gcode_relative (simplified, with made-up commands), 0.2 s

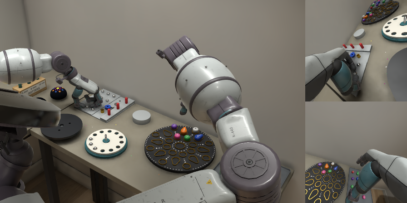R 790 27 279, 0 0 -100, 100 0 0, 119, tips 21 -14 152, 30 130 154, 6 130 155. L 650 590 8, -6 4 -100, -89 46 7, 8, tips 24 -38 133, 26 -78 135, 9 -55 93. Camera 20 -719 962, 51 67 -54, 80 -60 2

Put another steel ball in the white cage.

T1 G91 G1 X0.0 Y0.1 Z0.0
T2 G91 G1 X0.0 Y0.1 Z0.0 A0.0 B0.0 C0.0 S1.6
T2 M100 (thumb) 0.0 -3.0 0.0
T2 M100 (index) 0.0 2.8 0.0
